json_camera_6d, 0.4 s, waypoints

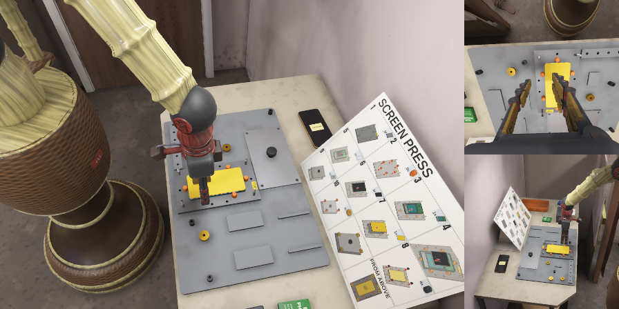R -70 82 779, -1 57 82, -19 -80 56, 49. Base. Camera 779, 2 -58 -82
{"arm": {"position": [-0.070, 0.082, 0.779], "rotation": [-0.981, 0.151, -0.120, -0.193, -0.805, 0.561], "gripper": 0.049}, "base": [0.000, 0.000, 0.000]}

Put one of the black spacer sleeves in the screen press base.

{"arm": {"position": [-0.100, 0.135, 0.754], "rotation": [-0.981, 0.149, -0.123, -0.193, -0.804, 0.562], "gripper": 0.024}, "base": [0.000, 0.000, 0.000]}
